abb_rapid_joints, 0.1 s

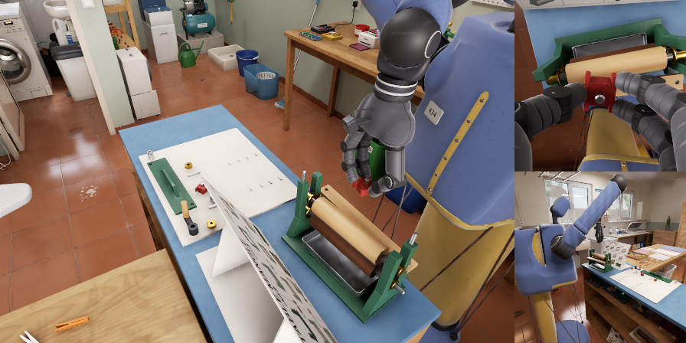R joints 136 5 -99 115 -65 39 -71, 499 178 1193, 1 -1 -100, 9 -100 1, 26, tips 0 -25 176, 15 23 178, -15 23 178. Torso joints 644. Base. Camera 830 580 1595, -21 -75 -62, -96 27 0
MoveAbsJ [136.4,5.4,-99.2,114.7,-64.9,39.1,-70.7], vmax, fine, tool0;
g_MoveTo 25.7;
Set_thumb [0.0,-24.9,175.6];
Set_index [15.2,23.5,177.5];
Set_middle [-15.2,23.1,177.8];
Set_torso [644.0];
Set_base [0.0,0.0,0.0];

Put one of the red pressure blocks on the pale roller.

MoveAbsJ [137.2,0.7,-97.4,112.6,-63.3,40.1,-71.9], vmax, fine, tool0;
g_MoveTo 11.0;
Set_thumb [0.0,-7.1,169.2];
Set_index [15.2,10.0,173.1];
Set_middle [-15.2,9.0,173.2];
Set_base [0.0,0.1,0.0];
